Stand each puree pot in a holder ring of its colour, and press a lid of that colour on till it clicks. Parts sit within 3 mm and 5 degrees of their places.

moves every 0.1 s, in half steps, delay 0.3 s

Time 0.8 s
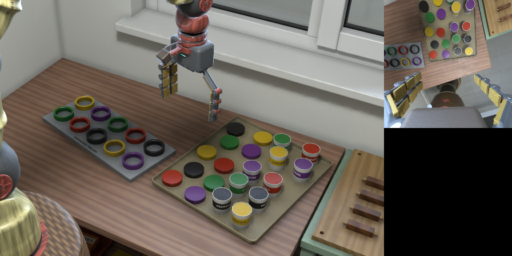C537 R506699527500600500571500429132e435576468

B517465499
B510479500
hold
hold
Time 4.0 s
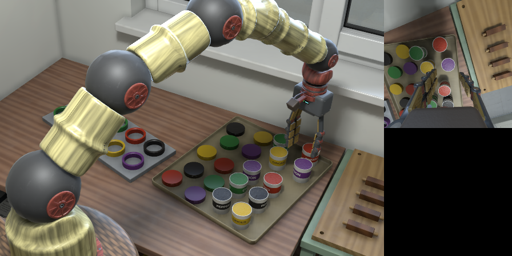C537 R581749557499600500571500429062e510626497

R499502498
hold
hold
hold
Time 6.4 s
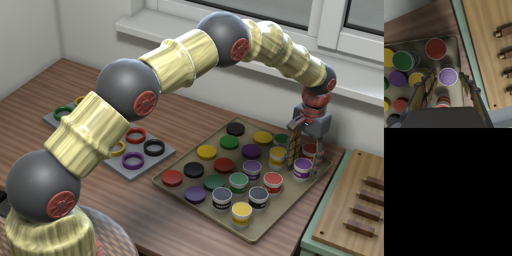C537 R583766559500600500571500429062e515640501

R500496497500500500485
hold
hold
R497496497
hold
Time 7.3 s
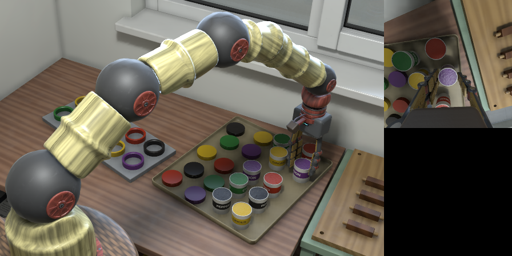C537 R583766558500600500571500429049e515640500

R499470498
R496442501
R488418502
R469408512
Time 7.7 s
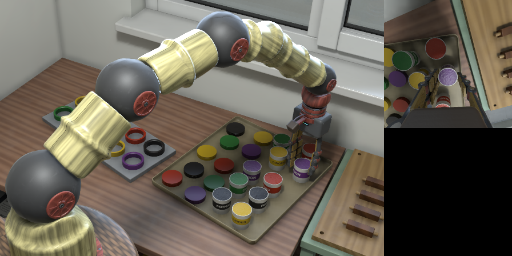C537 R583765558500600500571500429049e515640500

R439420523
R411442536
R399462543
R393476545
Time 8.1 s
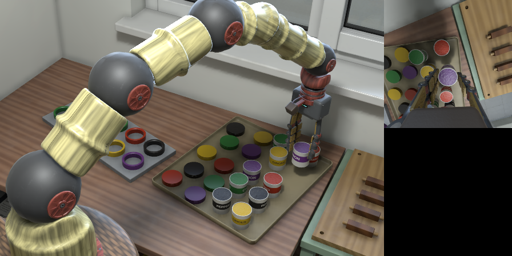C537 R581752559500600500571500429049e511630499

R391486544500500500500
R391494544
R391496544
R393498542
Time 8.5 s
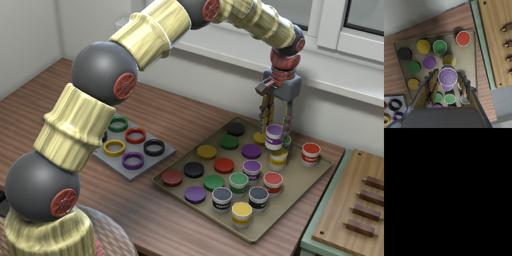C537 R562744568500600500571500429049e500620502

R393498542
R393500542
R393500545
R393498542
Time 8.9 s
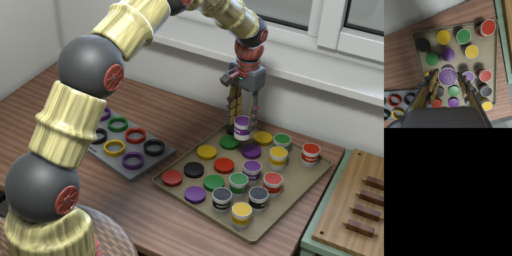C537 R538744579501600500571500429049e489616506

R393498542
R392500541
R393500542
R393500542
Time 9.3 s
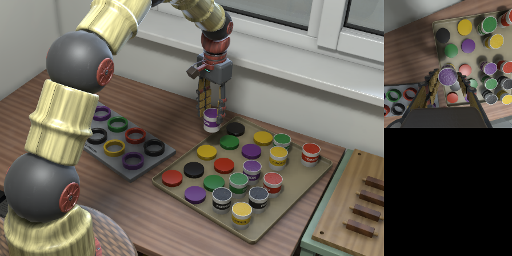C537 R519744587501600500571500429049e478614511

R394498544
R393500542
R393498542500500500500
R393498542
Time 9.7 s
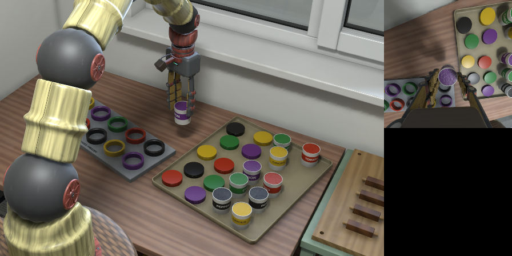C537 R495745598500600500571500429049e467614516

R393498545
R393500542
R394500544
R393504542
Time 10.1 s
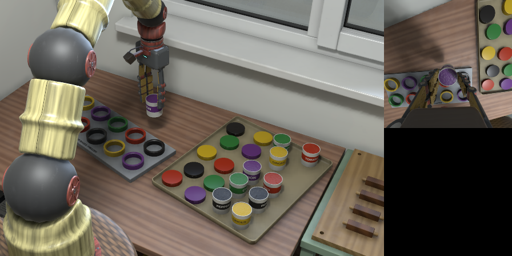C537 R473746607501600500571499429049e456617521

R393508542
R399510540
R411516536
R432520527
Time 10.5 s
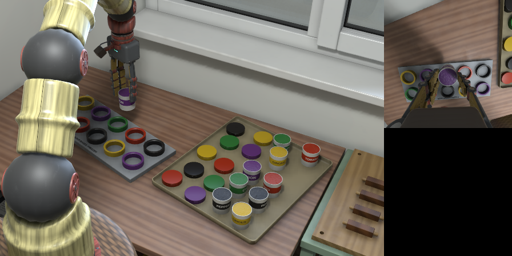C537 R452747617501600499571499429049e446622527

R454524516
R476520509
R492516499
R500506497
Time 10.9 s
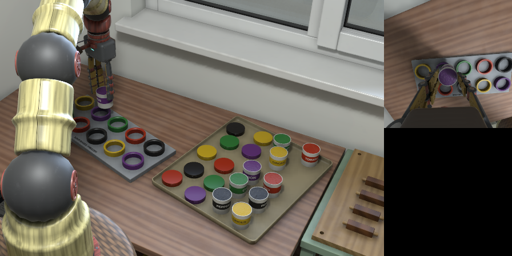C537 R435752624501600499571499429049e436629532

hold
R500496497
hold
hold
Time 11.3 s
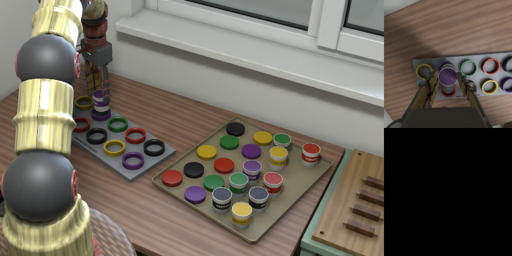C537 R433755625500600500571500429049e435632534

R496498495501500502500
R492502496
R493506495
R496510498
R500520497
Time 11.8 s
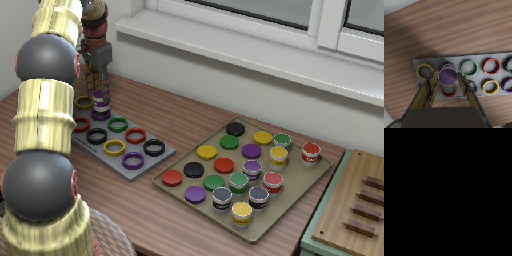C537 R433755625500600500571500429049e435633534

R500528497
R500524497
R500514497
R500506497
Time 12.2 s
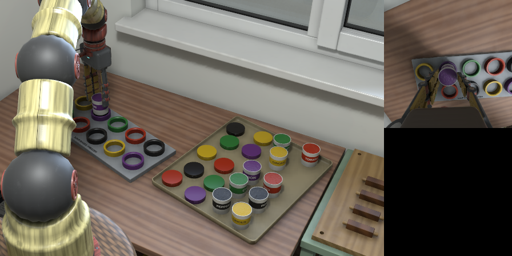C537 R432759625499600500571500429049e435634535

hold
hold
R500500497500500500514
hold
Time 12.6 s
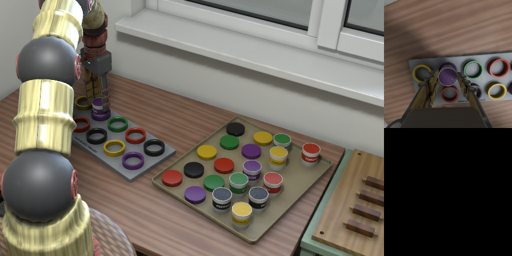C537 R432763625499600500571501429049e435637536

hold
hold
hold
hold
hold
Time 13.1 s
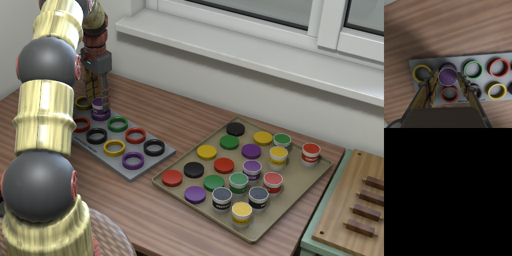C537 R432763625499600500571501429049e435637536

hold
R501492494
R500478497
R505458496
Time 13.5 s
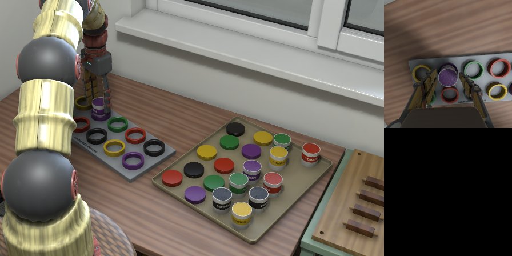C537 R432763626499600500571501429063e435638536

R522440492
R546432484
R576444477
R598460472
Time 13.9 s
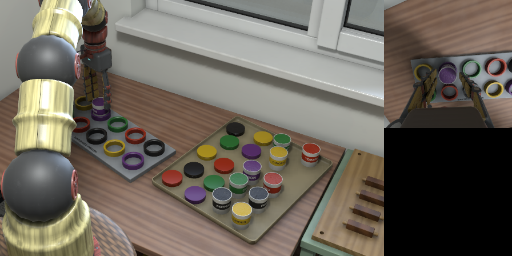C537 R432758625499600500571501429063e435635535

R610480468
R611488470
R612494467
R612496467
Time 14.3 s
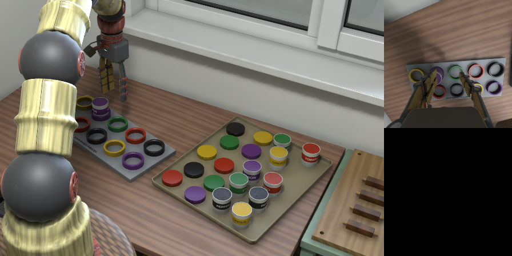C537 R448749621499600501571501429063e442626530

R612496467
R613498468
R613498468
R611498470
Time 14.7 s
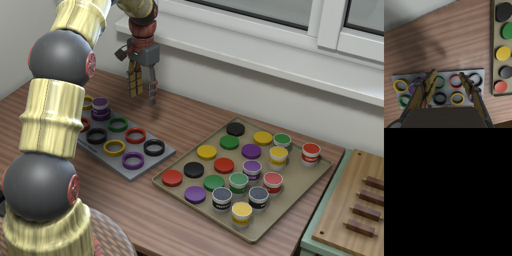C537 R471749615499600500571501429063e453623527

R610500468
R610500468
R612500467
R613498468
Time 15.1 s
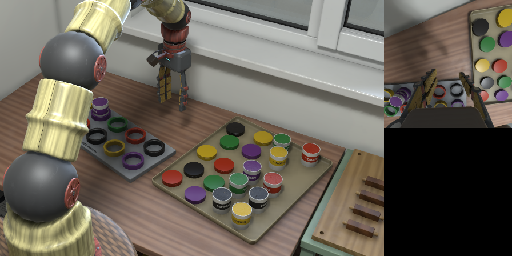C537 R493749609499600500571501429063e465623524

R613498468
R611498470
R610498468
R610498468
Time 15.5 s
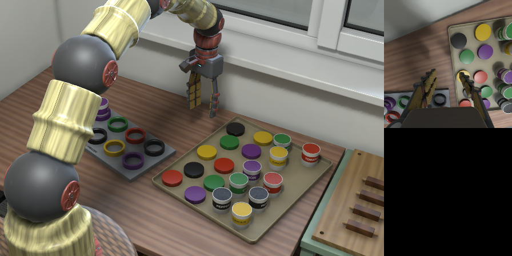C537 R516750602499600500571501429063e476625521

R612500467
R612502467
R612506467
R609510469
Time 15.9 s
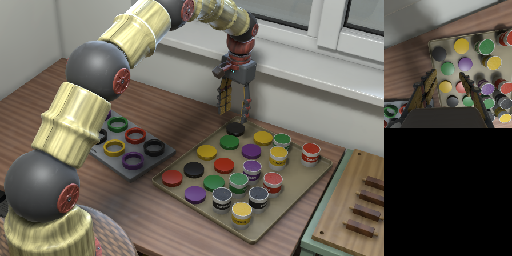C537 R538750596499600500571501429063e488630518

R598514472
R582520475
R559524481
R536524487
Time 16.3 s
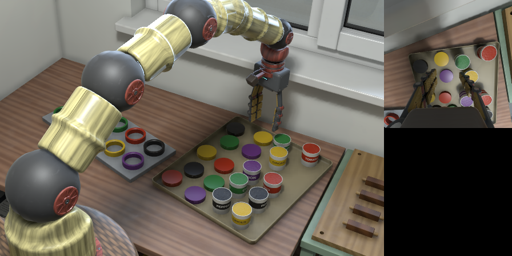C537 R561752590499600500571501429063e500638515

R515518493
R505512496
hold
hold
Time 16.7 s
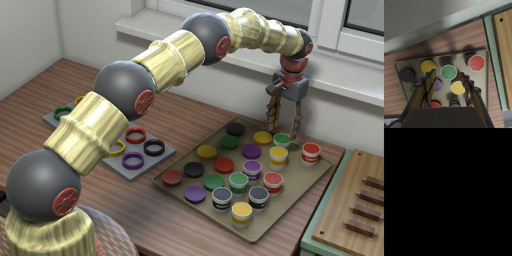C537 R572757587499600500571500429063e507647514

hold
hold
R499504496
R499514496
R499524496
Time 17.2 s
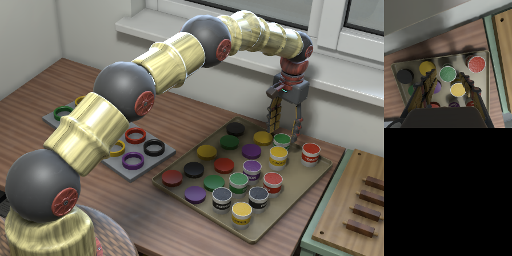C537 R572759587500600500571500429063e507648514

R499526498
R497524497
R497518497
hold
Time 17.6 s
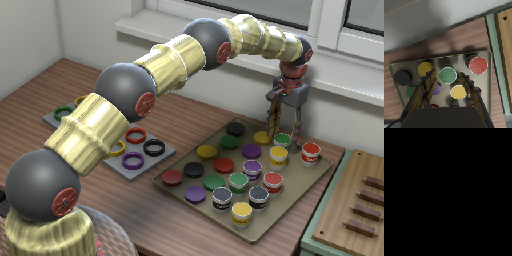C537 R572762587500600500571500429063e508650514

hold
hold
R499496496
hold
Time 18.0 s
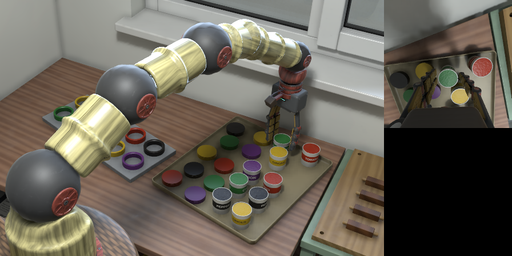C537 R572766587500600500571500429063e508653515

hold
R499496496500500500483
hold
hold
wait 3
